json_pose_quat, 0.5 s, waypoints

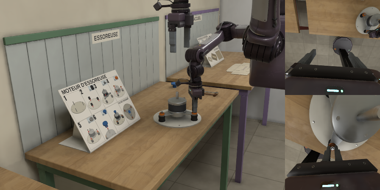R 425 -75 67, 0 -1 -100, 55 -83 1, 12. L 343 295 452, 0 0 -100, 0 -100 0, 110. Base. Camera -101 1292 619, 50 -81 -31, -86 -51 -3
{"right": {"position": [0.425, -0.075, 0.067], "rotation": [0.003, 0.957, 0.289, 0.001], "gripper": 0.012}, "left": {"position": [0.343, 0.295, 0.452], "rotation": [0.000, -1.000, 0.000, 0.001], "gripper": 0.110}, "base": [0.000, 0.000, 0.000]}

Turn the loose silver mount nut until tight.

{"right": {"position": [0.424, -0.074, 0.068], "rotation": [0.004, 0.983, 0.184, 0.000], "gripper": 0.026}}
